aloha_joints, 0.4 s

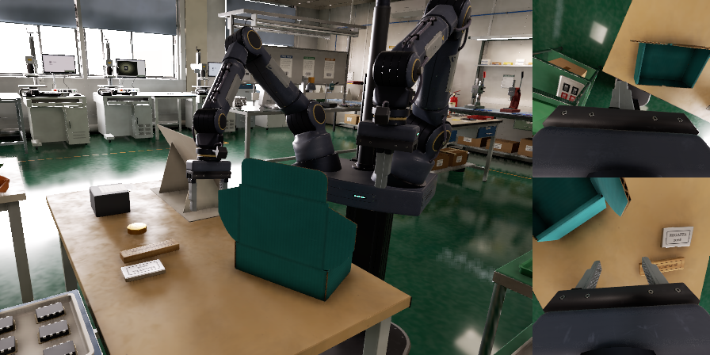R joints 8 42 4 91 -24 38 -56, 550 -229 934, 17 12 -98, 91 -40 11, 74. L joints -24 31 -25 86 -8 66 6, 507 206 1076, 0 -1 -100, 1 -100 1, 0. Torso joints 579. Base. Camera 1269 408 1290, -81 -52 -28, -55 84 4
[-0.418, 0.542, -0.439, 1.504, -0.135, 1.150, 0.101, 0.00, 0.140, 0.725, 0.069, 1.596, -0.424, 0.669, -0.971, 0.68, 0.579, 0.000, 0.000, 0.000]

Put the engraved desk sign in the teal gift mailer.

[-0.418, 0.542, -0.439, 1.504, -0.135, 1.150, 0.101, 0.00, 0.231, 0.791, 0.170, 1.444, -0.466, 0.806, -1.309, 0.68, 0.579, 0.000, 0.000, 0.000]
